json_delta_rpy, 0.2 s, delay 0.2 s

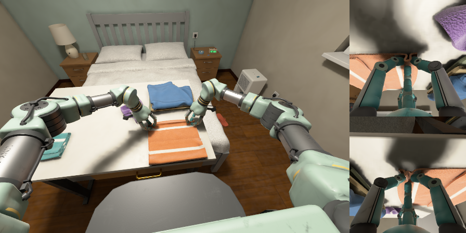R 572 -174 849, 1 31 -95, -87 48 15, 12, tips 0 -13 147, 12 9 147, -12 8 147. L 576 58 850, 1 -32 -95, 87 47 -15, 13, tips 0 15 148, 12 -9 147, -12 -7 148. Base. Head -8 48. Camera 104 -12 1434, 66 -9 -75, -14 -99 0

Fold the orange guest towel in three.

{"right": {"position": {"x": 0.0, "y": 0.1, "z": 0.5}, "grip": 0.00, "thumb": {"thumb_x": 0.0, "thumb_y": -2.2, "thumb_z": 0.1}, "index": {"index_x": -3.4, "index_y": -2.4, "index_z": 0.3}, "middle": {"middle_x": -0.2, "middle_y": 0.2, "middle_z": -0.5}}, "left": {"position": {"x": -0.2, "y": 0.3, "z": -0.4}, "grip": 0.00, "thumb": {"thumb_x": 0.0, "thumb_y": -6.6, "thumb_z": -2.5}, "index": {"index_x": -5.4, "index_y": 3.1, "index_z": -3.9}, "middle": {"middle_x": 5.1, "middle_y": 3.5, "middle_z": -4.4}}}
